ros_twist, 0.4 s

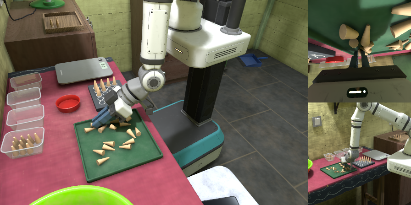R 566 215 22, 73 -24 -64, 34 94 4, 10. Base. Camera 715 721 506, -46 -64 -62, -83 56 4

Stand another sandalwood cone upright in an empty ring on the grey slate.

twist: {linear: {x: -0.007, y: -0.007, z: 0.042}, angular: {x: 0.01, y: 0.09, z: 0.17}}
gripper: {position: 0.008}
cmd_vel: {linear: {x: 0.000, y: 0.000}, angular: {z: 0.000}}
